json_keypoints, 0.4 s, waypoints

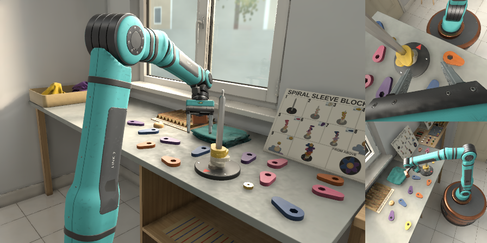R 589 123 125, -44 -44 -78, -71 71 0, 73. Base. Camera -186 -596 467, 66 70 -28, 73 -68 3
{"arm": {"points": [641.7, 176.4, 218.8, 621.9, 90.6, 124.9, 556.3, 156.4, 124.7]}, "base": [0.0, 0.0, 0.000]}

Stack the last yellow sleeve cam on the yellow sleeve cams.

{"arm": {"points": [630.0, 281.0, 224.6, 571.8, 221.9, 126.2, 553.1, 312.9, 126.5]}, "base": [0.1, 0.0, 0.000]}
